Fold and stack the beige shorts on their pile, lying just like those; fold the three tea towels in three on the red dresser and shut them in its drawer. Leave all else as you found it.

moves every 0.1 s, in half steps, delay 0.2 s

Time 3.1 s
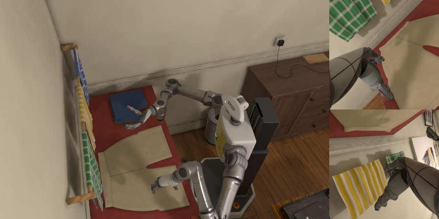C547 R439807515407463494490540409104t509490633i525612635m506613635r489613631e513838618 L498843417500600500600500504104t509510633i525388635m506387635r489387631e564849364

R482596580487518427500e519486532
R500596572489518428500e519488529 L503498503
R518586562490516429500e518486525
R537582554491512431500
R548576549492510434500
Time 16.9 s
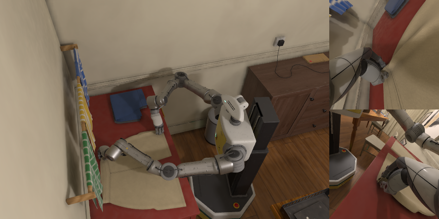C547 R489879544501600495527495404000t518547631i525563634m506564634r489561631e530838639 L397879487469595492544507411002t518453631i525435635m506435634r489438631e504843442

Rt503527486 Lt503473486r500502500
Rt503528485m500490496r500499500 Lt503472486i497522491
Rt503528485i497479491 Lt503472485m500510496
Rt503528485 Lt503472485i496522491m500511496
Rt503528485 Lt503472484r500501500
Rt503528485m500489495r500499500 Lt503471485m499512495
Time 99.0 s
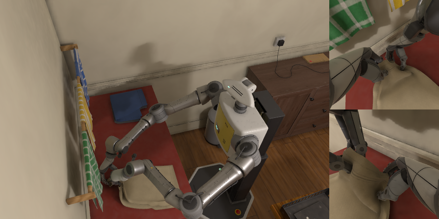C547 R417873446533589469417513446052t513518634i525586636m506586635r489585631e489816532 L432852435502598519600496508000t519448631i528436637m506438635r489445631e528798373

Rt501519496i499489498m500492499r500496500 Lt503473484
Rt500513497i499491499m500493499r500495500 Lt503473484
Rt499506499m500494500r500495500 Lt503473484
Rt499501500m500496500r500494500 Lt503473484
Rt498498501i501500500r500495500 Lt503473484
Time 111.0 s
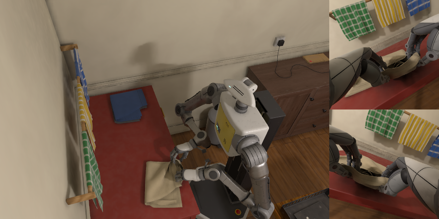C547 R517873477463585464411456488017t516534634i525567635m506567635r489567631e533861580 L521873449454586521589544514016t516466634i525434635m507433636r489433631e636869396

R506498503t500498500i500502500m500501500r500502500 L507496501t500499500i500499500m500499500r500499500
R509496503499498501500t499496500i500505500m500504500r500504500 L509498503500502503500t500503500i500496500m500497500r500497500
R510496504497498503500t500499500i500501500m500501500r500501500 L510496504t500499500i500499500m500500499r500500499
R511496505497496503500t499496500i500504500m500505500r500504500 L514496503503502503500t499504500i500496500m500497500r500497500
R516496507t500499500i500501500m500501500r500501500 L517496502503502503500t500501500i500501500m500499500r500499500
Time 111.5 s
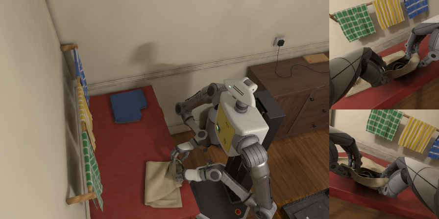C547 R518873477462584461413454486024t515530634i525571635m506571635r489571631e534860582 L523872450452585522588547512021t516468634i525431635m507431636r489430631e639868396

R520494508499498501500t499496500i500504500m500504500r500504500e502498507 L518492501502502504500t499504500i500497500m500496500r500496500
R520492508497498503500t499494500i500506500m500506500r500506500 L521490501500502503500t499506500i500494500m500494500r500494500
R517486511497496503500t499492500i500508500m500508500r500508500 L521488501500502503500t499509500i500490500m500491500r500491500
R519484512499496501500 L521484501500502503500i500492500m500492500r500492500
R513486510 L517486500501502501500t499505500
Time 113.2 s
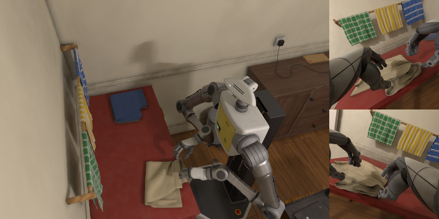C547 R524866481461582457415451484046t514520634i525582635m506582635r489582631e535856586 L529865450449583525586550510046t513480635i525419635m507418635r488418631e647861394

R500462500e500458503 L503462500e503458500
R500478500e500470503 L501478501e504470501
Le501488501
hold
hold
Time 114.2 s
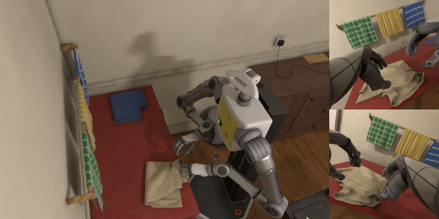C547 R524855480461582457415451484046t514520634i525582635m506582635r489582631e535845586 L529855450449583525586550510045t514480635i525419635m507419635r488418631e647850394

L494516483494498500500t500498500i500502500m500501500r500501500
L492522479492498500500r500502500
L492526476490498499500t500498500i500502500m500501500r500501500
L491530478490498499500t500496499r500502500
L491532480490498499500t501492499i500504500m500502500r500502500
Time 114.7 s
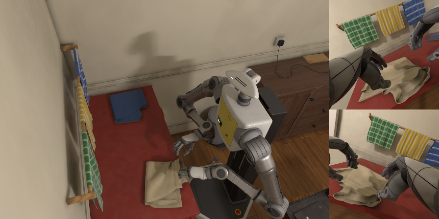C547 R524855480461582457415451484046t514520634i525582635m506582635r489582631e535845586 L528859445449584520586550509042t514478635i525420635m507420635r488420631e648849393

L494534483492498500500t500499500i500501500m500502500e498500496
L495536487492498500500t500496500i500502500r500502500e501500501
L497540489493498499500t500503500i500499500m500502500r500501500
L497540492493500499500i500501500
L494532494
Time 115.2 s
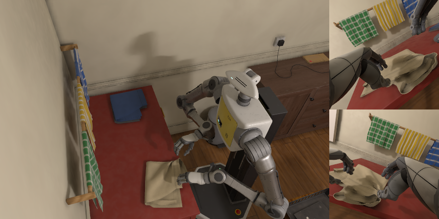C547 R524855480461582457415451484046t514520634i525582635m506582635r489582631e535845586 L525869440449585512586550506034t515473634i525423635m507422635r489422631e648849392

L491520495497498500500
L491508497
L491504497t500499500i500502500m500501500r500501500
L493500499t500498500r500503500
L496500499t501489498i499506499m500503499r500505500
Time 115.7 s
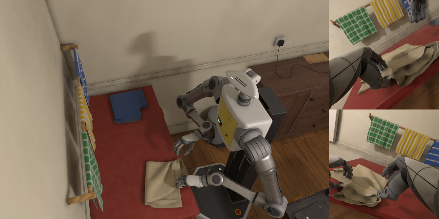C547 R524855480461582457415451484046t514520634i525582635m506582635r489582631e535845586 L523876439450586509586550505036t514476634i525424635m507423635r489422631e648850395

L496500499t502477494i499512497m500506498
Lt502474492i499514496m500508498r500505500
L497500497t499506502i501499501m500500501r500501500
L497500497t498512505i501497503m500501502r500504500
L497500497t498511505i501497503m500502502r500504500
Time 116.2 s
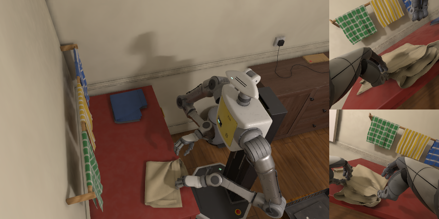C547 R524855480461582457415451484046t514520634i525582635m506582635r489582631e535845586 L522876438450586509586550505003t518453628i524437632m507431633r489429631e646850394

L497500497i500503501
L496500499t501496501i500504500m500505500r500505500
L496500499t500493498i499505498m500502499r500505500
Lt502478492i498513495m500507497r500506500
L499500499t504466485i497520492m499511496r500506500
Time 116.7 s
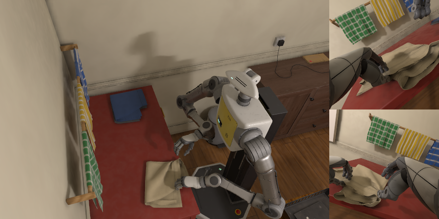C547 R524855480461582457415451484046t514520634i525582635m506582635r489582631e535845586 L520876437450586509586550505014t516464634i525436636m507433635r489434631e645851394

L497500497t504469484i498518492m499511496
L496500499t503472485
Lt503472485i497520492r500502500
L500498500t502475487i494519492m500506498
Lt502475487r500502500
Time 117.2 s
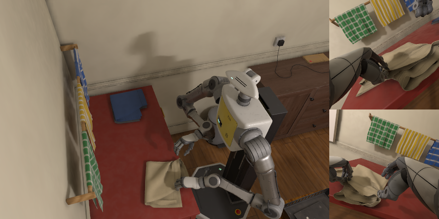C547 R524855480461582457415451484046t514520634i525582635m506582635r489582631e536845586 L519877437450586509586550505000t519450630i528441634m506441633r489441631e644851393

Lt503474486m500508497r500502500
Lt502475486i495522490r500502500
Lt502475486i496525489
Lt502475486
Lt502475486
Lt502475486m500508497r500501500
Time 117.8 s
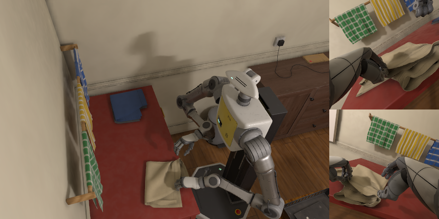C547 R524855480461582457415451484046t514520634i525582635m506582635r489582631e536845586 L519877437450586509586550505000t519449630i524437636m506441633r489444631e643851393

Lt503475486
Lt503475486
L503496500t503474486
L504492501t503474486m500508496
L507486501t503474486i494524489
L510482501t503474486i494525489r500501500
L513484501t503474486m500509496
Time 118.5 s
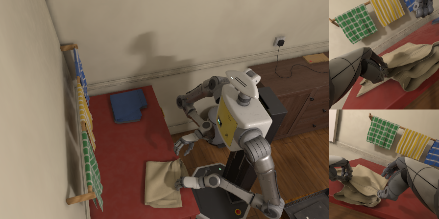C547 R524855480461582457415451484046t514520634i525582635m506582635r489582631e535845586 L519876437450586509586550505000t519448630i527438636m506442634r489445631e643851393

L516488501t503474485
L520492502t503473485i494526488m500510496r500501500
L523496502t503473485e518492498
L526498502t503473485
L527500504t503473485
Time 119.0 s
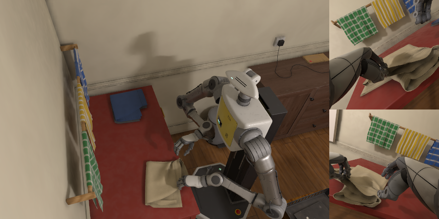C547 R524855480461582457415451484046t514520634i525582635m506582635r489582631e536845586 L522873437450586509587550505000t519448631i526438637m506441634r489446631e646849392

L527500504t503473485i494527488
L523500502t503473485
L518500501t503473484r500501500
L513498501t503473484i494528487m500511495
Lt503472484
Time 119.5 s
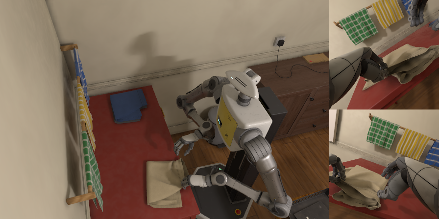C547 R524855480461582457415451484046t514520634i525582635m506582635r489582631e535845586 L529873438450586509586550505000t519448631i526438637m505441635r489447631e653847394

Lt503472484
Lt503472484
Lt503472484
Lt503472484
Lt503472484
Lt503472484
Lt503472484
Lt503472484
Lt503472484
Lt503472484
L503500500t502476486i494526488m500510495r500499500
L503502500t500491495i497515493m501503497r500494500
Lt498506501i498505497m501499499r500492500
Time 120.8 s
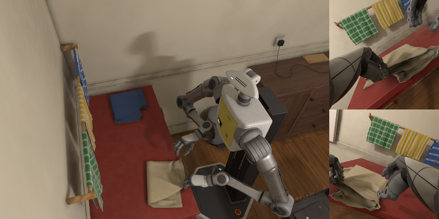C547 R524855480461582457415451484046t514520634i525582635m506582635r489582631e535845586 L530873438450586509586550505000t519448631i526438637m505442635r489448631e655846394

L504502501t497515503i498497498m501494500r500489500
Lt497514504i498500499m501497501r500494500
L506500503t497515503i498496499m500494501r500494500
L509498503t499506501i499497500m500497501
L514498503t499505500i500494500m500495500r500494500
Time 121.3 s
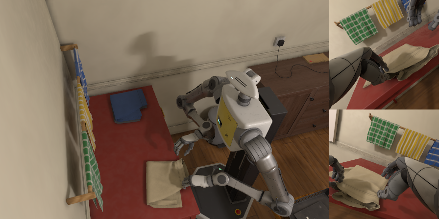C547 R524855480461582457415451484046t514520634i525582635m506582635r489582631e535845586 L531874438450586509586550505008t517461634i525437635m507437635r489437631e655846395

L517498502t500500499i501498501m500499500r500498500
L521498504t500503500i501496501m500496500r500496500
L521494504t500501500i500498500m500498500r500498500
L523490502t499505500i500495500m500495500r500495500e518486498
L520484502t500502500i500498500m500498500r500498500
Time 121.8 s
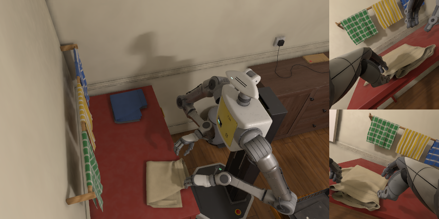C547 R524855480461582457415451484046t514520634i525582635m506582635r489582631e535845586 L535873438450586509587550505020t516467634i525432636m507432636r489431631e659844397

L517478500t499505500i500496500m500495500r500496500
L510468498t500501500i500499500m500499500r500499500
L503462497t499504500i500496500m500496500r500495500
L500468497t499507500i500493500m500494500r500493500
L500484497t498510500i500490500m500490500r500490500
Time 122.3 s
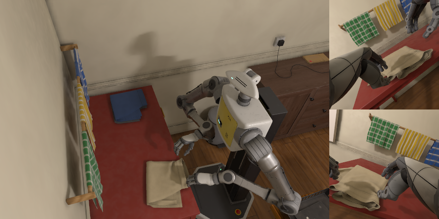C547 R524855480461582457415451484046t514520634i525582635m506582635r489582631e535845586 L538867438450586509586550505029t515472634i525427636m507427635r489427631e663841395

Li500492500m500492500
L501498501
hold
Lr500499500
hold
R496498499 L496496499t500501500i500499500m500499500r500499500
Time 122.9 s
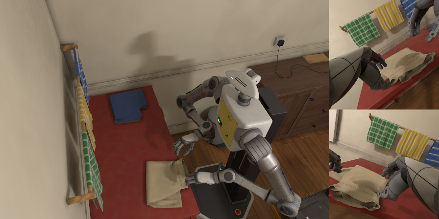C547 R524855480461582457415451484046t514520634i525582635m506582635r489582631e535845586 L538864438450586509586550505049t513482634i525417636m507417636r489416631e662841393

R489498497501502499500t500498500i500502500m500502500r500502500 L489492495499500499500
R477496495504502496500 L476488491500500497500t500502500i500498500m500498500r500498500
R467494494504504493500 L464486485498500496500t500501500i500499500m500499500r500499500e443512459
R456494491507504490500t499496500i500503500m500503500r500504500e469488484 L452482481500502494500t499504500i500496500m500496500r500496500
R447496488508506489500t500498500i500502500m500501500r500502500e461486477 L442480477498502493500t500501500i500499500m500499500r500499500
R440496487510508484500t499495500i500505500m500504500r500504500e458486471 L430486477498500487500t499504500i500496500m500496500r500496500
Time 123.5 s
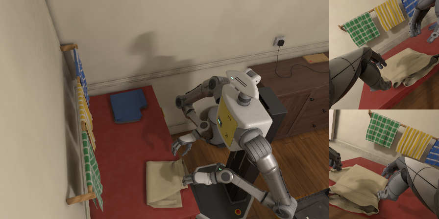C547 R519855479463584460413454484049t513518634i525584635m506584635r489584631e533844584 L533862436451587509587548505052t513483634i525415636m507415636r488414631e654843388

R435496487512510481500t500499500i500501500m500501500r500501500e458486466 L422490478498500482500t500501500i500499500m500499500r500499500
R435498487515510478500t499496500i500504500m500505500r500504500e460484461 L418494479498502479500t499504500i500496500m500496500r500496500
R437502487516512477500t500499500i500501500m500501500r500501500e461484460 L418494479498502476500t500501500i500499500m500499500r500499500
R439504489516512477500t499496500i500504500m500505500r500504500e462484458 L418494479498502476500t499504500i500496500m500496500r500496500
R437506487515512478500t500499500i500501500m500501500r500501500e464484460 L418494479497502475500t500502500i500499500m500499500r500499500
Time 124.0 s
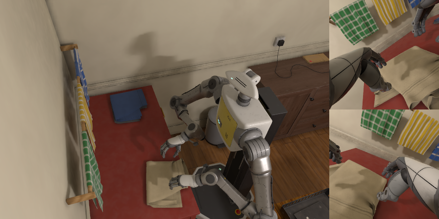C547 R503855476475592471405470487057t513514634i525587635m506587635r489588631e522840576 L514860429464593509593536503059t512487634i525412636m507411636r488411631e623845373

R437510487514510480500t499496500i500504500m500504500r500504500e465482461 L418496482497502475500t499505500i500495500m500495500r500495500
R439514489514510480500t499494500i500507500m500506500r500507500e468482464 L419498483497502475500t499507500i500493500m500493500r500493500
R445518491512510481500t499492500i500508500m500508500r500508500e475484468 L426504485498502476500i500493500r500493500
R450522491510508484500e481486474 L432512487500502477500
R459524494508506489500 L445516491500502483500
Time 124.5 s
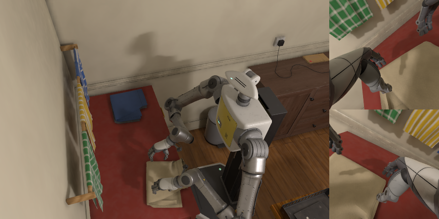C547 R486859473494599487400493494068t512509634i525593635m507593635r489594631e513836566 L492861424487599508599512501071t512492634i525406636m507405636r488405631e589838365

R469522495505504491500 L459516494498500487500
R480516498504504496500 L473512496498500490500
R489508500501502499500 L483506498
R496502502 L492502500499500499500
R499500501500500500500
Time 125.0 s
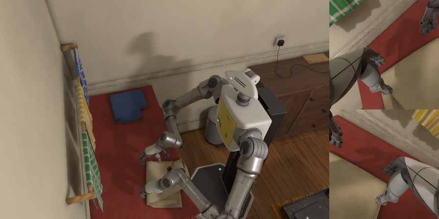C547 R476865471504600494400504500079t511504634i525598635m507599635r489599631e510834560 L479865421504600507600496499079t511496634i525402636m507402636r488401631e573833366

hold
hold
R501500501 L501502501
R501506501 L502506504
R501514501 L502512507
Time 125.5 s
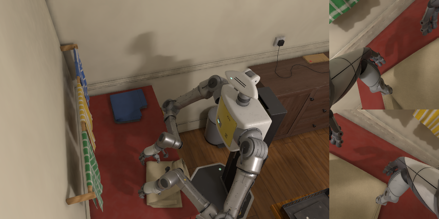C547 R475866471505600495400505500079t511504634i525598635m507599635r489599631e509834560 L478866421505600507600495499079t511496634i525402636m507402636r488401631e572833367

R504518501 L502518510
R504522501 L502522510
R501526501 L502524510
R501526501 L502526507
R504524501e503504503 L503526506
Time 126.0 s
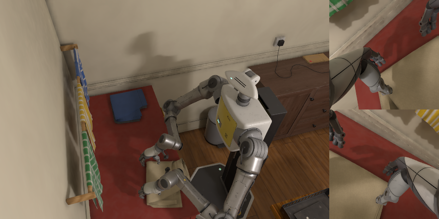C547 R476870471505600495400505500079t511504634i525598635m507599635r489599631e511835560 L477870422505600507600495500079t511496634i525402636m507402636r488401631e572835369

R504524501 L503524503
R501522501 L503520503
R501516501 L503514503
R503510503 L503510503
hold
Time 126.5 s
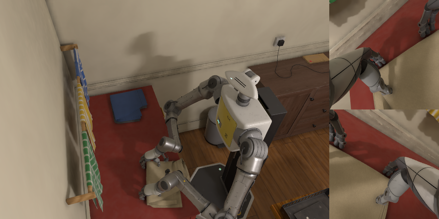C547 R476877471505600495400505500079t511504634i525598635m507599635r489599631e513837561 L478877423505600507600495500079t511496634i525402636m507402636r488401631e574838371

Lt500501499
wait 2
R503500500t500501500i500498500m500498500r500498500 Lt500499500i500501500m500502500r500502500
R504500501t500505500i500496500r500495500 L504500501t501496500i500504500m500504500r500504500
R507500501t501518500i500489501m500495500r500494500 L507500501r500505500
R507500501t500502500i500497500m500498500r500498500 L507500501t501495501i500504500m500505500r500505500
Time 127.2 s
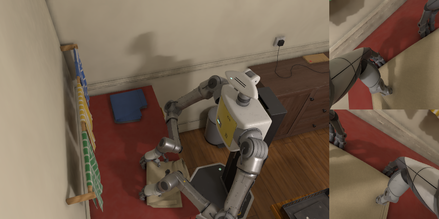C547 R476878471505600495400505500078t511504634i525598635m507598635r489599631e513837561 L478878423505600507600495499079t511496633i525402636m507402635r488401631e574838371

R506500500t500503500i500497500m500495500r500497500 L507500501t501495501i500504500m500504500r500504500
R504500501t500510499i500494499m500496500r500495500 L506500503t500491500m500502500r500504500
R507500501t502526496i499485498m500492499r500493500 L506500503t501479498i499510499m500504499r500504500
R507500501t503540490i499477496m500488498r500494500 L506500503t503465493i499518498m499509498
R506500500t503536490i499479496m500486498r500493500 L506500503t504459490i498523497m499514498r500505500
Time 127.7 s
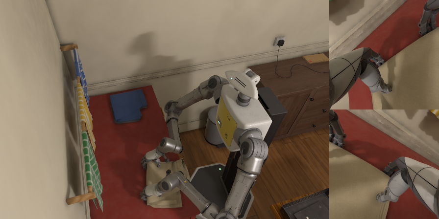C547 R477878471505600495400505500064t512511634i525590635m507592635r489592631e514838561 L479878423505600507600495499067t512491634i525408636m507408635r488408631e575838371

R506502500t501519495i499486498m500489499r500491500 L504502501t503467490i499520496m500515498r500507500
Rt498501501i500494500m500492500r500489500 L506500500t500486496i499513497m500512499r500510500
R507498501t497495503i500498501m500496501r500490500 Lt498499501i500507499r500509500
R507498501t497491504i500501501m500499501r500496500 L507498501t497506503i500502500m500502500r500505500
R507500501t497487504i501505502m500501501 L507500501t496515505i501497501m500499501r500502500
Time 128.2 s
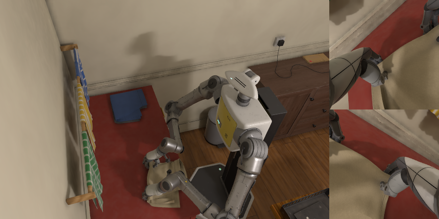C547 R478878471505600495400505500013t518544628i524569633m507577633r489580631e514838561 L480878423505600507600495499009t519452627i524429633m506425633r488417631e576839371

R507500501t497483504i501509502m500503501r500503500 L508500500t496522506i501492502m500495502r500499500
R507500501t498487503i501506501m500501501r500501500 Li501494502m500497502r500501500
R507502501t498488502 L507500501t497517503
R507502501t499496501i500498500m500499500r500498500 L507502501t499507502i500501500m500501500
R507502501t500499501i500499500r500495500 L507502501t499502501i500501500m501500500r500504500
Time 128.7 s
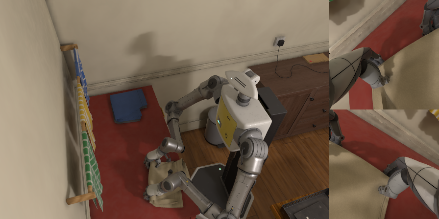C547 R480878471505600495400505500031t515530633i525577635m507577635r489578632e515839561 L481878423505600507600495500029t516468633i525424635m506423635r488422631e577839370

R507502501t501509498i499495499m500497499r500494500 L508502500t501491499i499505499m500502500r500506500
R507502501t502522494i499488497m500493498 Lt502478494i499512497m500506498
R507502501t503533487i498481494m500489497 L507502501t503467487i498520494m499511497
R506502500t503532486i498482494m500490497r500498500 L504502501t503468486i498518494m500511497r500502500
R504500501t502525488i499486495m499491497r500496500 L504500501t502477489i499515495m500508498r500503500
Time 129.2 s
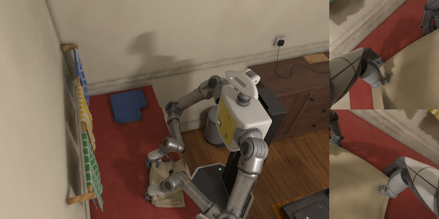C547 R481878471505600495400505500021t516535632i524571634m507574634r489573632e515839561 L483878423505600507600495500022t516465633i524429634m506426635r489428631e578839370

R506500503t502523489i499486495r500496500 L506500500t502478489i499516495m500507498r500504500
R507500501t502523489i499485495m499492498r500496500 L507500501t502477489m500508498r500504500
R507500501t502524488i498484495m500491498r500496499 L507500501t502477488i498517494m500509497r500504500
R507502501t502524488i498483495 L507500501t502476488i497518494r500504500
R507502501t502525487i498482494m500490497r500496499 L507500501t502475487i497519493m499510497r500504500
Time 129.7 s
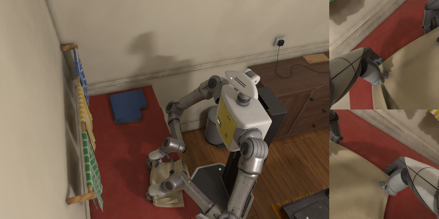C547 R482878471505600495400505500006t518546630i525567633m506569633r489569632e516840561 L484878423505600507600495500005t518453630i525434634m507432634r489431631e579839370

Rt502526487m500490497r500496500 L507500501t502475487
Rt503527486i498482493m500489496r500496500 Lt502474487i498519493
R504502501t503527486i497481493 L504502501t503474487i498520493r500503499
Rt503527486r500496499 Lt503474486m500510496
Rt503527486 Lt503473486i498521492r500503499
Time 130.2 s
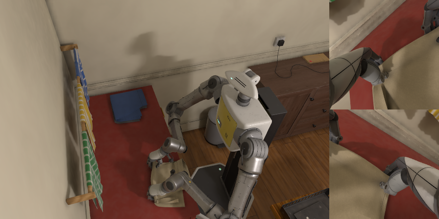C547 R483878471505600495400505500005t518545631i525566634m507567634r489566632e516840561 L485878423505600507600495500004t518453631i524434635m506434634r489435632e580839370

Rt503528486 Lt503473486m500511496r500503500
Rt503528486m499489496 Lt503472486i499522492r500503500
Rt503528486i499480492 Lt503472485
Rt503528485 Lt503472485i498522491m500511495r500504499
Rt503528485r500496499 Lt503470484i496522491m500512495
Rt503529485 Lt503470484r500508497
Rt503529485m500488495 Lt503470484m499512495r500508497
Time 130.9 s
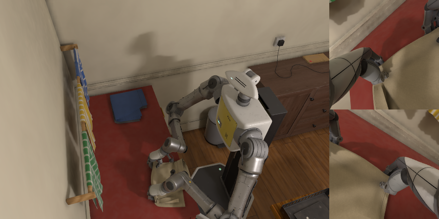C547 R483878471505600494400505500005t518545631i525566635m506567635r489565632e516840561 L485878423505600507600495500004t518454632i526435635m507434635r488436632e580839370

Rt503529485 Lt503470484
Rt503529485 Lt503469484
Rt503529485i496480492 Lt504469484
Rt503529485 Lt504469484i495522491m499512495
Rt503529485 Lt504469483m499513494
Rt503529485 Lt504469483r501505498
Rt503529485 Lt504468483i496523490
Rt503529485 Lt504468483
Rt503529485 Lt504468483
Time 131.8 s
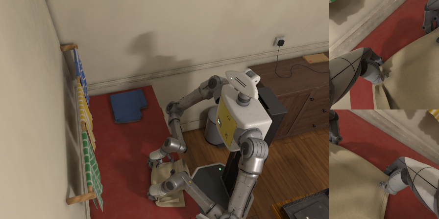C547 R483878471505600494400505500005t518545632i524566635m507567635r489565632e516840561 L485878423505600507600495500004t518454632i525435636m505435635r488441631e580839370

Rt503529485 Lt504468483
Rt503529485 Lt504468482
Rt503529485 Lt504468482
R501500501t503529485 L501500501t504468482
R503494503t503529485 L501496501t504468483
R503486503t503529485e492492500 L504486501t504468483i501524490
R503476503t503529485e487488499 L504474501t504468483
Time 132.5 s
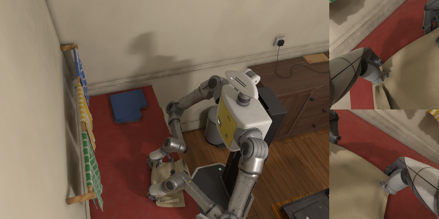C547 R483878471505600494400505500005t518545632i524566635m507567635r489565632e516840561 L485878423505600507600495499003t518454632i520435635m505436635r489442630e580839369

R504464504t503529485 L504464501t504468482
R504454504500500503500t503529484 L507456501500500503500t504468482
R507450504500500506500t503529484 L507448501500500506500t504468482
R509450503500500508500t503529484 L510448501500498508500t504468482
R510448501500500511500t503529484 L511448503499498510500t504468482
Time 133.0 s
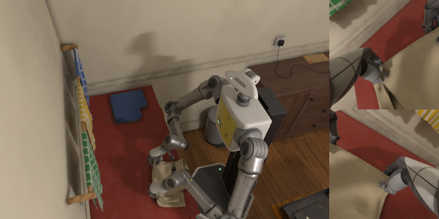C547 R484869471503600494400503500005t518545632i524566635m507567635r489564632e514838561 L486870423503600507600497500003t518454633i521435636m505436635r489443630e579837368

R511450503502500513500t503529484e484486490 L511450503499498513500t504468482
R513452504502500513500t503529484e483484492 L511450503499498513500t504468482
R513452504499500513500t503529484 L514452503497498511500t504468483
R513456501500500511500t503529484 L514456503497498511500t504468483
R510462501500500508500t503529484 L513462501499498510500t504468483e503492491
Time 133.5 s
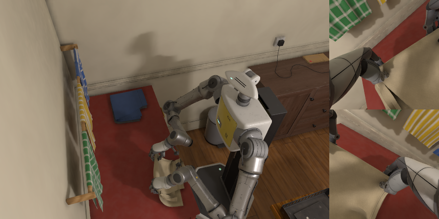C547 R486856472493600495400493500005t518546632i524566635m507567635r489564632e511835559 L488856423493600506600507501003t518454632i521434636m505436635r489443630e581836366

R509472503500500506500t503529484i498479491 L510472501499500507500t504468482
R506482503502500504500t503529484e489488497 L507482501499500504500t504468482
R506490503t503529484e489488497 L504490501t504468483
Rt503529484m499488495 Lt504468483
Rt503529484 Lt504468483
